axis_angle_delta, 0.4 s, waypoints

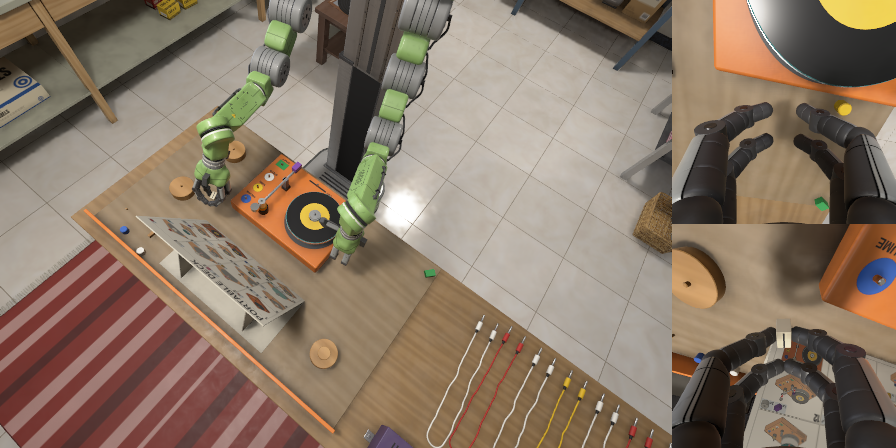R 684 -47 116, 32 -2 -95, -35 93 -13, 10, tips 18 -12 146, 18 13 146, -18 6 144, -18 -7 144. L 548 369 104, 0 0 -100, -98 -19 0, 23, tips 19 19 146, 18 -19 146, -18 -19 146, -18 19 146. Base. Camera 931 517 1114, -39 -20 -90, -62 78 10

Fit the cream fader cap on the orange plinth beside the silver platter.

right position: -2.0 1.4 3.3; rotation: -0.26 0.31 0.91 17.4; gripper: 0.0; thumb: 0.0 0.7 -0.3; index: 0.0 -1.0 -0.4; middle: 0.0 -0.3 -0.1; ring: 0.0 0.4 -0.1
left position: 0.0 0.0 0.0; gripper: 2.2; thumb: 0.0 0.0 0.0; index: 0.0 0.0 0.0; middle: 0.0 0.0 0.0; ring: 0.0 0.0 0.0
base: 0.0 0.0 0.0
